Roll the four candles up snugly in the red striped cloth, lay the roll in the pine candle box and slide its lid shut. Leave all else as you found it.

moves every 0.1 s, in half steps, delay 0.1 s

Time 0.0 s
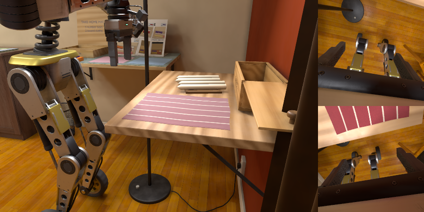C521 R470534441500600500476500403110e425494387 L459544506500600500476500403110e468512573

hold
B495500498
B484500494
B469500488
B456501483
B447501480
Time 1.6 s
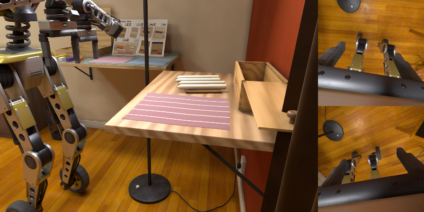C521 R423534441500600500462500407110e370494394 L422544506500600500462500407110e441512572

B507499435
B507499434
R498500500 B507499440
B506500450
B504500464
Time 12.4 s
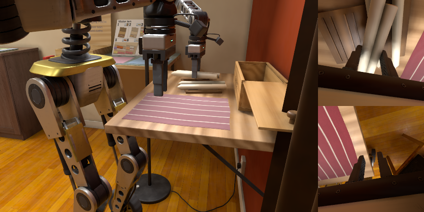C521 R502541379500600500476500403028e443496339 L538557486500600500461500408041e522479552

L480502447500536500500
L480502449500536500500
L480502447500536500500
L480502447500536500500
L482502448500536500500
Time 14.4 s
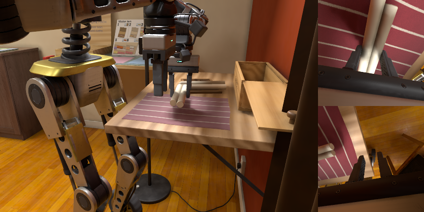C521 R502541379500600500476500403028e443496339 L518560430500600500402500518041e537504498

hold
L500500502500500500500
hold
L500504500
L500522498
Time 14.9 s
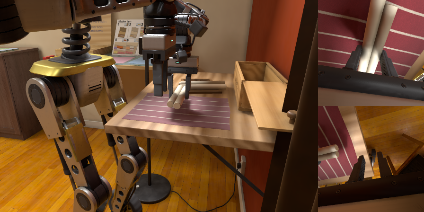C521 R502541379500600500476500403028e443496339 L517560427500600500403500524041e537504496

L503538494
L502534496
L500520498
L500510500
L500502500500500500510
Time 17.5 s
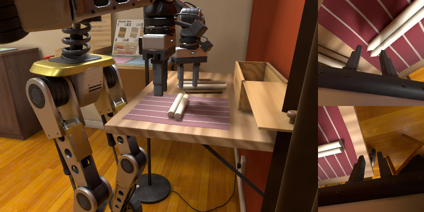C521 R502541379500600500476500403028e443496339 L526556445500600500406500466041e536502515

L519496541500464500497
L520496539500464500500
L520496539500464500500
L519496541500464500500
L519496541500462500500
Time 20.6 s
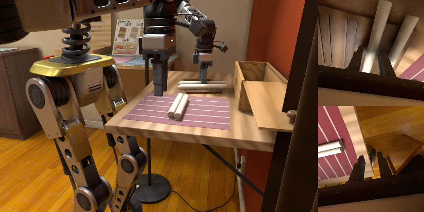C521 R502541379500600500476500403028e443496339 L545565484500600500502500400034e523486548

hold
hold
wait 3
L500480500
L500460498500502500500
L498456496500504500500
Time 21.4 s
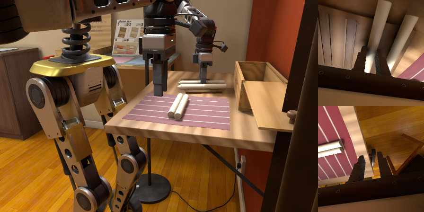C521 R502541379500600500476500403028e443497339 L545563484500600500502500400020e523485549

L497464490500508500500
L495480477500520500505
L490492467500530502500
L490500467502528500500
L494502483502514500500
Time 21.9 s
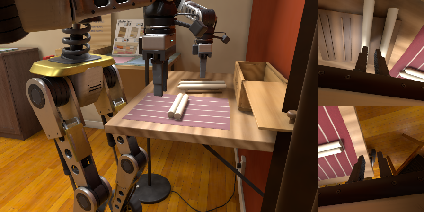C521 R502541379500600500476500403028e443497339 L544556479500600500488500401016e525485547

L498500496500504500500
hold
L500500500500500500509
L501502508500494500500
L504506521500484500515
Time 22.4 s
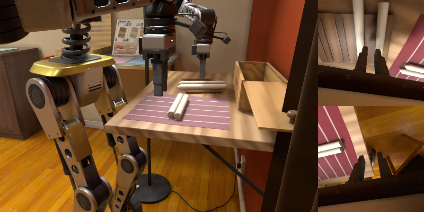C521 R502541379500600500476500403028e443496339 L543556477500600500481500402018e526487545

L507508529500476500500
L508508531500474500500
L505518525500480500500
L502536514500490500500
L501540506500496500500
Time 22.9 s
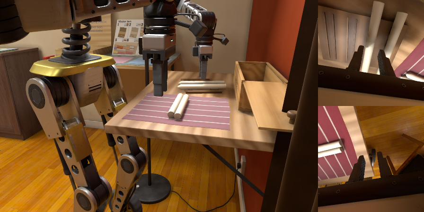C521 R502541379500600500476500403028e443496339 L545558484500600500499500400033e523483549

L500530502500498500503
L500516500
L500506500
L500502500
L500500500500500500480
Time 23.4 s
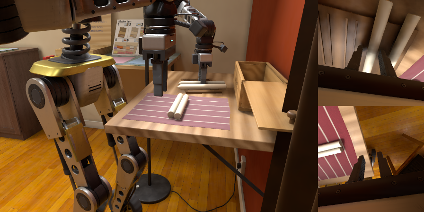C521 R502541379500600500476500403028e443496339 L545565484500600500502500400036e523486549

hold
hold
hold
hold
hold
hold
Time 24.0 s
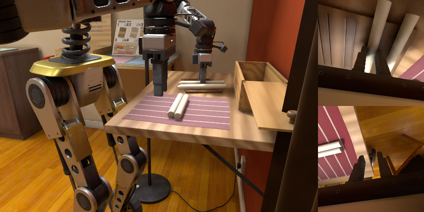C521 R502541379500600500476500403028e443496339 L545565484500600500502500400020e523486549

L500500500500500500495
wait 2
L500480500
L500462500500502500500
L500456496500504500500
L497464490500508500500
L495478477500520500500
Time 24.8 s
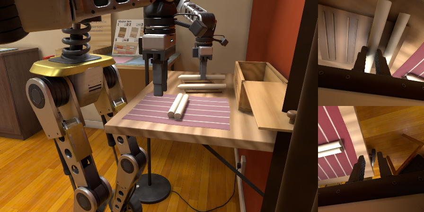C521 R502541379500600500476500403028e443496339 L545558484500600500499500400020e523483550

L490492467500530500500
L489500460500534500500
L489502458500536500500
L489502458500536500500
L487504458500536500500
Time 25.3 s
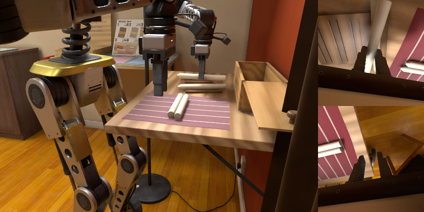C521 R502541379500600500476500403028e443496339 L542556475500600500474500403020e526488544

L487504456500536500500
L487502456500536500500
L489502458500536500500
L489502458500536500500
L487502458498536500500
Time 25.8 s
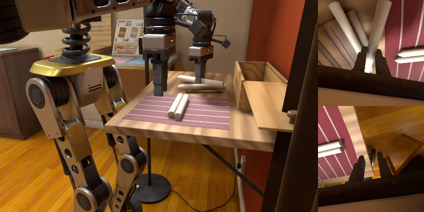C521 R502541379500600500476500403028e443496339 L539557463500600500440500420020e530495535

L487502458500536500500
L489502458500536500500
L489502458500536500500
L487504458500536500500e515506459
L487502456500536500500
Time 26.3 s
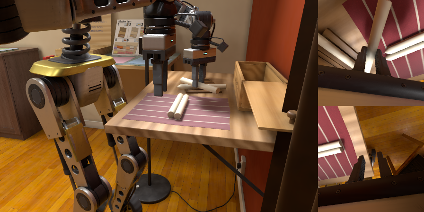C521 R502541379500600500476500403028e443496339 L535558451500600500416500445020e533500524

L489502456500536500500
L487502458498536500500
L487502458498536500500
L487502458500536500500
L489502458500536500500
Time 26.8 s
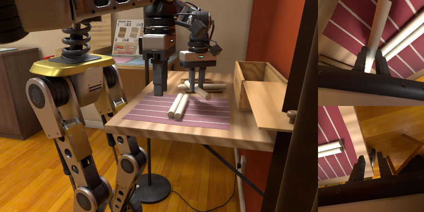C521 R502541379500600500476500403028e443496339 L532559440500600500403500477020e536502513

L489502458500536500500
L489502458500536500500
L489502458500536500500
L487502458500536500500
L489502460500534500500
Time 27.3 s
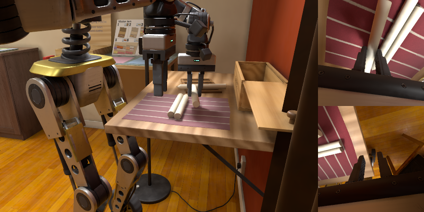C521 R502541379500600500476500403028e443496339 L529559429500600500400500508020e538503501

L493500477498522500500
hold
L500500500
hold
L500504498
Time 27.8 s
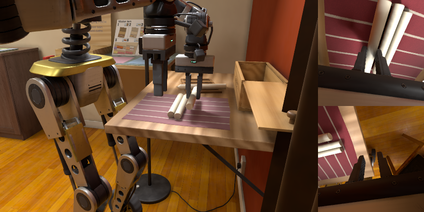C521 R502541379500600500476500403028e443496339 L528560424500600499403500524020e538503496

L500522500
L500540500
L500536500
L500520500
L500508502
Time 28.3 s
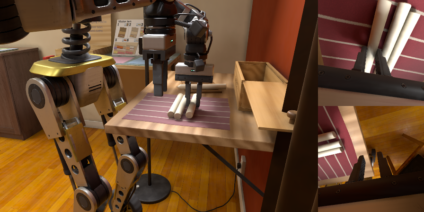C521 R502541379500600500476500403028e443496339 L528566424500600499403500524020e536505495

L500504500502500500510
L500502500502500500506
L500500500
hold
hold
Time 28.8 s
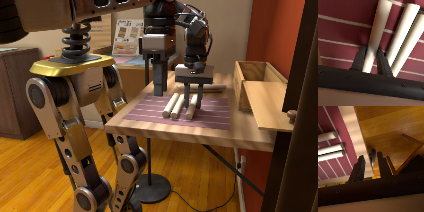C521 R502541379500600500476500403028e443496339 L528567424500600500403500524026e536506495

hold
hold
hold
L500478500
L500458500
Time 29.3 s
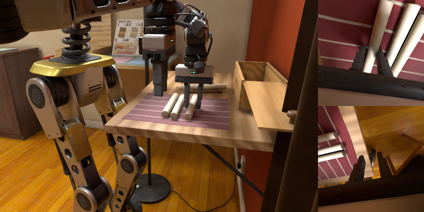C521 R502541379500600500476500403028e443496339 L528567424500600500403500524026e536505495

L502454504500496500500
L503462508500490500500
L506476517500480500500
L509488525500472500500
L510494531500466500500
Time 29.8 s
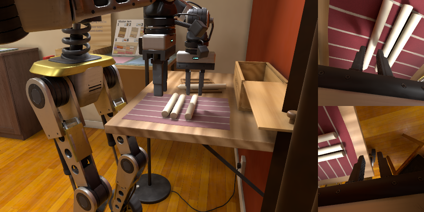C521 R502541379500600500476500403028e443496339 L528557426500600500401500516026e538502497

L510496533500464500500
L510498533500464500500
L510498533500464500503
L510496533500464500500e500492532
L510496531500464500500
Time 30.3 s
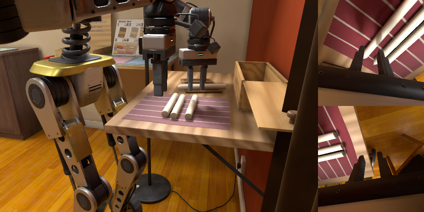C521 R502541379500600500476500403028e443496339 L531556436500600500402500480029e537503507

L512496532500464500500
L512496534500464500500
L512498534500464500500
L510498533500464500500
L510496533502462502500
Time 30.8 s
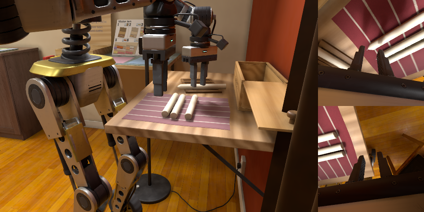C521 R502541379500600500476500403028e443497339 L535555445501600499415500448029e536501516

L510496533500462502500
L512496534500464500500
L512496532500464500500
L510496531500464500500
L510498533500464500503
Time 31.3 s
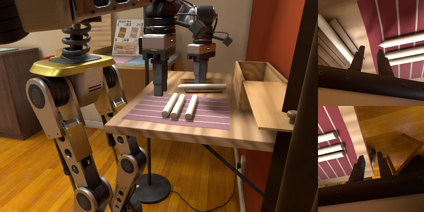C521 R502541379500600500476500403028e443497339 L537554453500600500436500424029e534499525

L510498533500464500500
L510496531500464500500
L512496532500464500500
L512496534502464500500
L510496533500464500500
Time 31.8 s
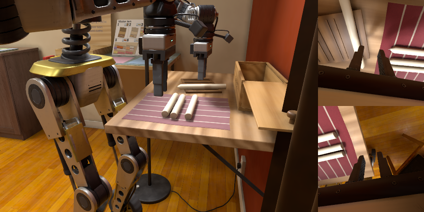C521 R502541379500600500476500403028e443497339 L540553462500600500465500406032e531496533

L510496533500464500500
L512496534500464500500
L511498529500466500500
L506498519500480500500
L501500506500494500500
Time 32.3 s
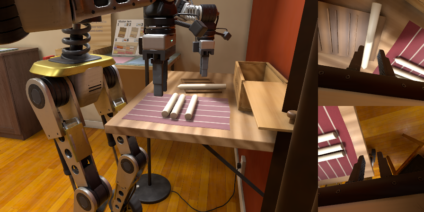C521 R502541379500600500476500403028e443497339 L543552471500600500501500400032e527492541

L500500500
hold
R502500502500498500507 L500504500
R506506517500484500500 L500522502
R512512532500470500512 L500540502
R516512538500464500500 L500550502
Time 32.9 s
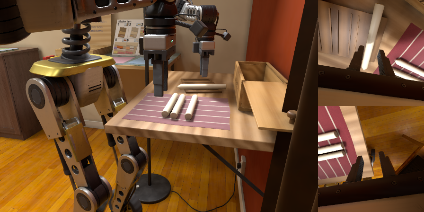C521 R502541380500600500478500403035e444497339 L543553471500600500502500400032e527492542

R516512538500462500507 L502548502
R514514538500462500500 L500536502
R513514540500462500508 L498524502500500500484
R515512540500462500500 L500512500
R516512538500462500506
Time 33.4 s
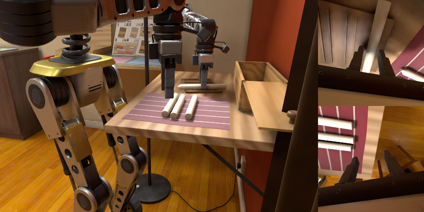C521 R507545391499600500516500401057e453498344 L543565472500600500501500400023e525496541

R516514538500464500500
R516514538500464500508
R513512540502462498500 L500502500500500500495
R516512538502462498507e530486518
R516514538500464500500e534482520
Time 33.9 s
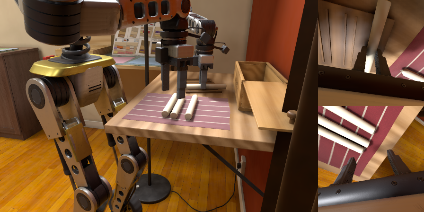C521 R511549402500600500549500413071e461498350 L543565472500600500501500400020e525496541

R516512538500464500507
R514510536500466500500e530486520
R512510536500468500500e549432512
R510510537502470500507e571362516
R507506523502480500500e572328537
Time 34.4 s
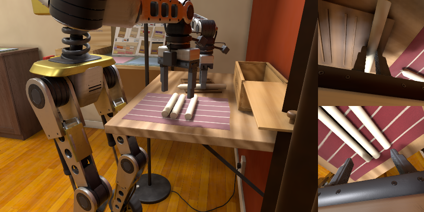C521 R514552412500600500575500434085e471490355 L543565472500600500501500400020e525496541

R506502501500494500500e542372533 Le500496500
R503500492e516444516
Re502488502
hold
hold
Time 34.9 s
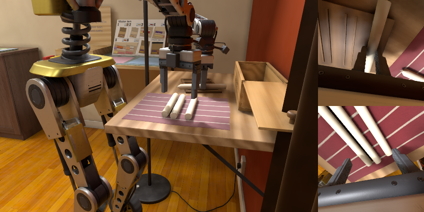C521 R515554414500600500581500441092e481464361 L543565472500600500501500400020e526496541

hold
hold
R500500500500530500514
R500500500500564500500
R500500500500586500500
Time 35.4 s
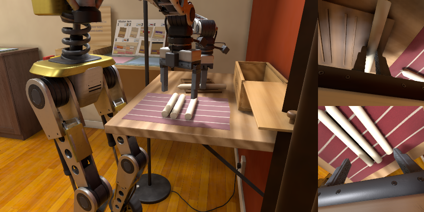C521 R515553414500600500570500429106e481464361 L543565472500600500501500400020e526496541

R500500500500600500500
R500500500500606500500
R500500500500606500500
R500500500500606500500
R500500500500606500500
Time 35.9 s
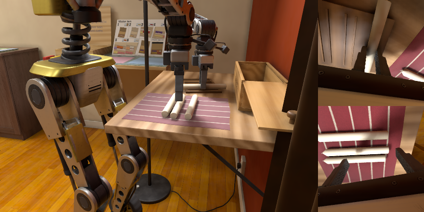C521 R515553415500600500494500400106e481465360 L543565472500600500501500400020e526496541

R500500500500606500500
R500500500500606500500e500500500
R500500500500606500500
R502502502500602500500
R505506511500576500500
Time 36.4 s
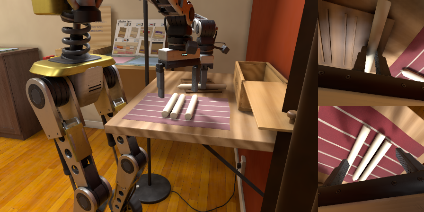C521 R515553415500600500413500451106e480466360 L543565472500600500501500400020e526496541

R508510519500546500500
R509512523500532500500
R509514523500530500500
R509512523500530500500
R509512525500530500500
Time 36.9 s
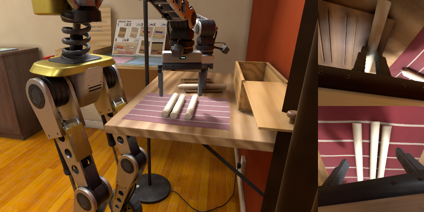C521 R517556419500600500400500499106e483470364 L543565472500600500501500400020e526496541

R509512525500530500500
R508512521500528500500
R505508513500518500500
hold
hold
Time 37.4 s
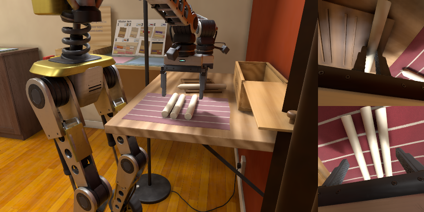C521 R519559425500600500403500524106e485473369 L543565472500600500501500400020e526496541

hold
R500524500
R500548500500500498491
R500542500
R500524500500500500500
hold
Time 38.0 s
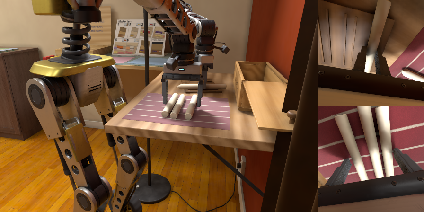C521 R519566425500600500403500524097e485478371 L543565472500600500501500400020e526496541

hold
hold
R500500500500500500493
hold
hold
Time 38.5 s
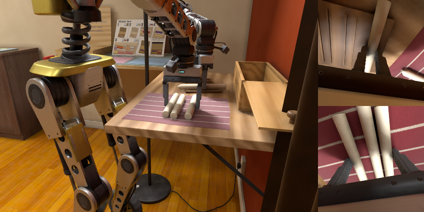C521 R519567425500600500403500524090e485478371 L543565472500600500501500400020e526496541

hold
R502500500500500500493
hold
R500500500
hold
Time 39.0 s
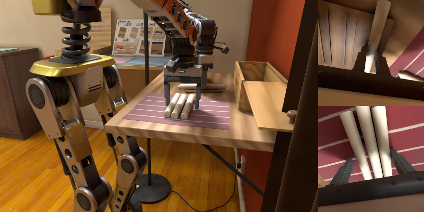C521 R519567425500600500403500524083e485478371 L543565472500600500501500400020e526496541

R500500500500500500493
hold
hold
hold
R500500500500500500493
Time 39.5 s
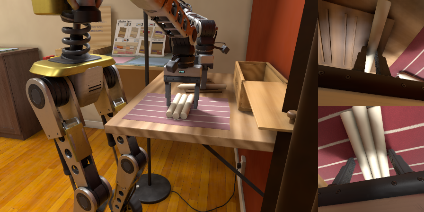C521 R519567425500600500403500524076e485478371 L543565472500600500501500400020e526496541

hold
hold
hold
R500500498500500500493
hold
hold
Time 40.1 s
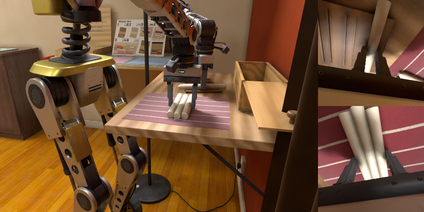C521 R519567425500600500403500524062e485478371 L543565472500600500501500400020e526496541

hold
hold
hold
R500502500500500500508
hold
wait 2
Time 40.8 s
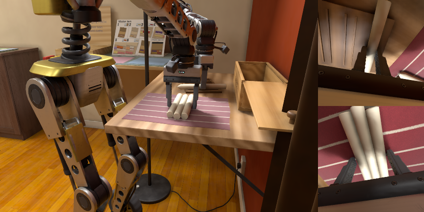C521 R519567425500600500403500524070e485478371 L543565472500600500501500400020e526496541

R500488500 L500492500
R500466500 L500472500
R500456496500496500500 L500458498
R499458492500490500500 L498458496500504500500
R498468484500482500494 L493470487500514500500
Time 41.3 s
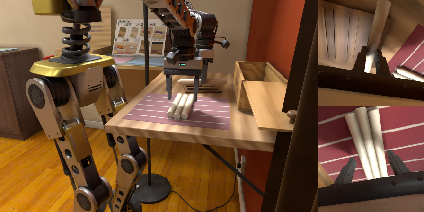C521 R519560424500600500402500522070e485475369 L543559472500600500501500400020e526494541

R497480471498472500500e491474477 L488484479500526500500
R494488465498466500493e490480479 L483494472500532500500
R494488463498464500500e489482477 L482498468500534500500
R494490463498464500496 L482500468500536500500
R494490463498464500500 L481500470500536500500
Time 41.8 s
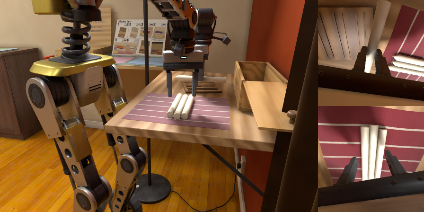C521 R518555416501600498400501493057e482469363 L539555465500600500475500403020e528495537

R494488465498464500496 L482498468500536500500
R496488465498464500500 L482500468500538500500
R496488463498464500497 L482500468500538500500e513506471
R494488463500464500500 L481500470500536500500
R494488463500464500496 L481500470500536500500
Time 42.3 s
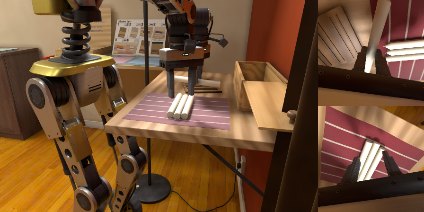C521 R517552406502600498409501460051e478465356 L534555456500600500443500418020e531499529

R494488463498464500500 L481500470500536500500
R496490465498464498496 L482498468500536500500
R496490465498464498500 L482500468500536500500
R494488463498464500497 L482500468500536500500
R494488463498464500500 L481500470500536500500
